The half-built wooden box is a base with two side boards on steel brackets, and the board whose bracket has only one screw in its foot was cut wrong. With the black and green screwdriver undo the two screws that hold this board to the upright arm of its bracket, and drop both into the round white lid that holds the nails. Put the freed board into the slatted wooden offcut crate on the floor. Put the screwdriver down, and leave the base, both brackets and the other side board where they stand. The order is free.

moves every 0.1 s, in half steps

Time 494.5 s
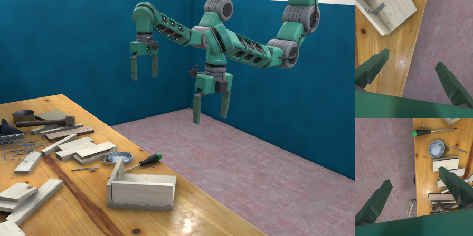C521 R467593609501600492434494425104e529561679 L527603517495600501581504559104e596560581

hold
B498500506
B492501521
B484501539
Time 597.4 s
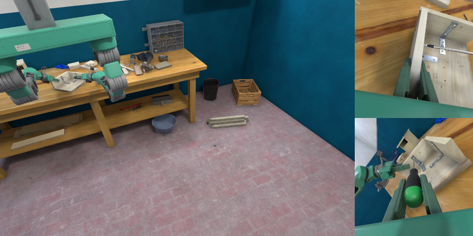C539 R271678621406513531531567568027e384663524 L220688629524564573595500468014e256632505

R500500498434510525500
L507512495
R496500501496500501500 L511512493498504500500
R496500501506498499500 L513512494498506500500
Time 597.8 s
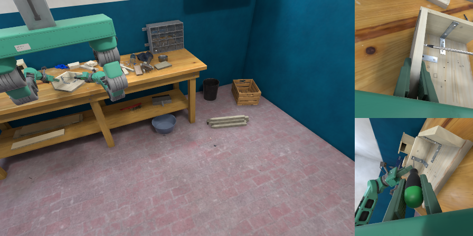C539 R270678621406512531527581552027e384662524 L220688629524564573595501468014e256632505

R496500501545494484500
R496498501585490470500
R496498501607488461500
R496500501613486460500
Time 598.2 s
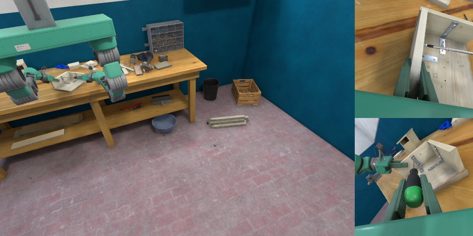C539 R271677621406513531534531589027e384663524 L220688629524564573595501468014e256632505

R496500501613486460500
R496500501613486458500
R496498501613486458500
R496500501613486458500
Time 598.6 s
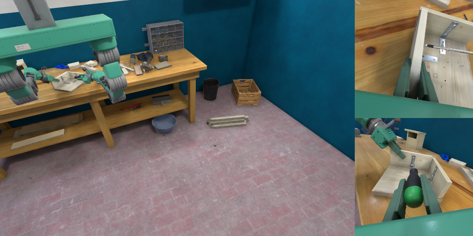C539 R271677621406514532521449584027e384666523 L220688629524564573595501468014e256632505

R496502501615486458500
R494502501613486458500
R494502501613486460500
R496500501611488459500
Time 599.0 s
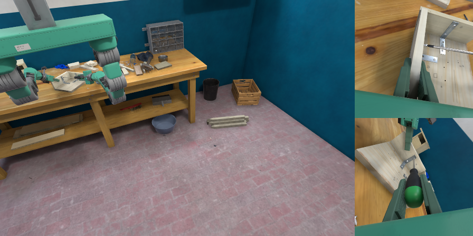C539 R271677621406513533494402520027e385668523 L220688629524564573595501468014e256632505

R496500501611488459500
R496500501611488457500
R496500501613486458500
R496500501613486458500
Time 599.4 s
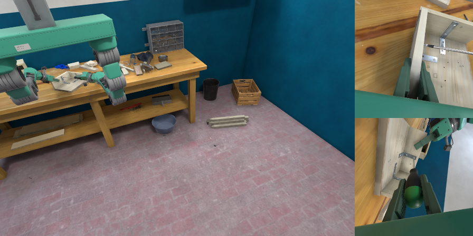C539 R271677621406512533470423443027e385669522 L221688629524564573595501468014e256632505

R496500501613486458500
R496502501611488459500
R495502503613488460500
R495500503613488458500
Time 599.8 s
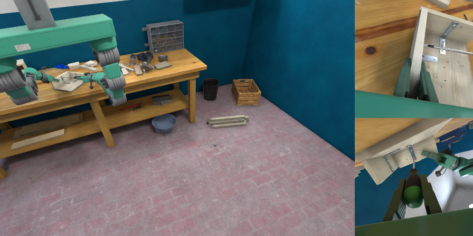C539 R271678621406510533467497406027e385671522 L221688629524564573595501468014e256632505

R495498503611488457500
R495500503611488459500
R495502503613486460500
R495498503613488458500
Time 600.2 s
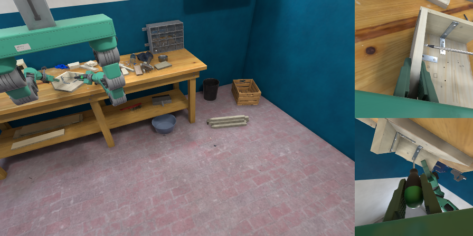C539 R271677621406511531486573433027e385671523 L221688629524564573595501468014e256632505

R493498503613488460500
R494500501604488462500
R493498503568492475500
R493500503528498490500
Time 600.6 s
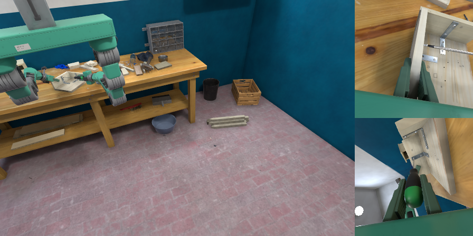C539 R271678621405511531507599485027e385671523 L220688629524564573595501468014e256632505

R494500501
hold
hold
R498500502502500500500 L509512495498504498500
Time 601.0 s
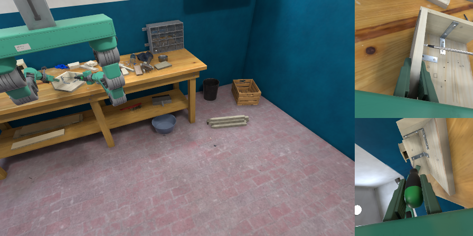C539 R271678621406511531507599486027e385672523 L220688629524564573595501468014e256632505

R504500499 L507512495
R515498496 L505512495498502500500
R523496491498502502500
R524492487480506511500
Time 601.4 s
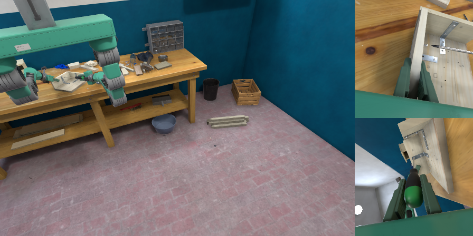C539 R274677620406511532506599484027e386672522 L220688629524564573595500468014e256632505

R518484488460510523500
R507482493443514534500
R499480496429518542500
R497482495424518548500
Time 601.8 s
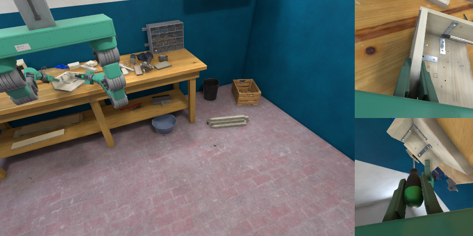C539 R275673619408503539479580444027e388672518 L220688629524564573595500468014e256632505

R499482496424516548500
R501484496424514550500
R504486499424514552500
R507490497426514552500
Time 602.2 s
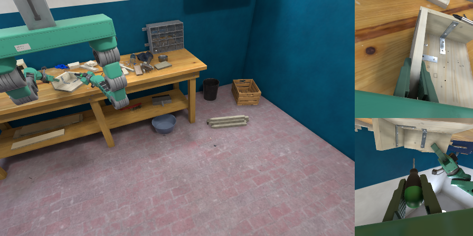C539 R275670618413496549452527417027e390672515 L220688629524564573595500468014e256632505

R507490497426512554500
R509492495427510556500
R510494497429510557500
R513496496429510559500
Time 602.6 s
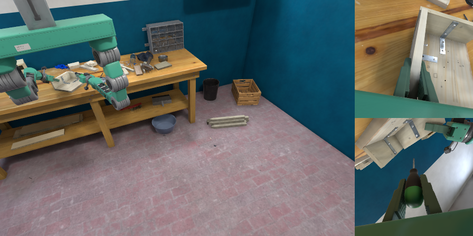C539 R277668618420492559447463424027e393671512 L220688629524564573595500468014e256632505

R515496496431508559500
R517498496435508557500
R517500496441508556500
R513502496453506548500
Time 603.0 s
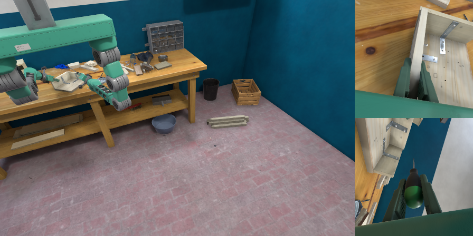C539 R280669617427492568469416456027e395672510 L220688629524564573595500468014e256632505

R511502495465506535500
R510500497472504528500
R510502497474504529500
R510502497473504531500
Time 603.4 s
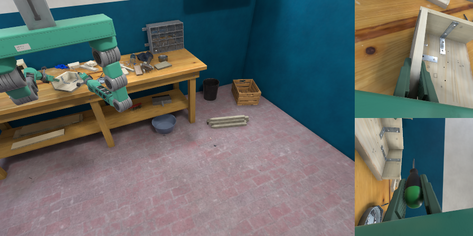C539 R282669617431492572487403477027e396673509 L220688629524564573595500468014e256632505

R513504496464506541500
R519510493449510557500
R525512492440510568500
R527514492441510570500
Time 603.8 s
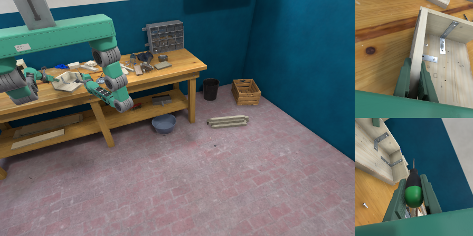C539 R286671616438494579527405514027e398673507 L220688629524564573595500468014e256632505

R527514492443512571500
R528518488443514573500
R528520486445514575500
R530522488447514575500
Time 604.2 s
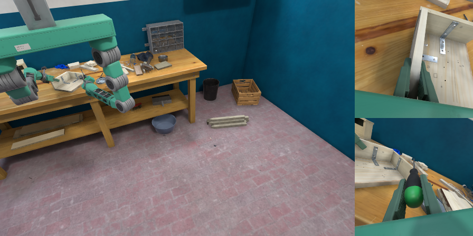C539 R291675614449499586571443542027e402673506 L220688629524564573595500468014e256632505

R530524486449516576500
R530530488451516574500
R521550497464514555500
R509570509479508535500
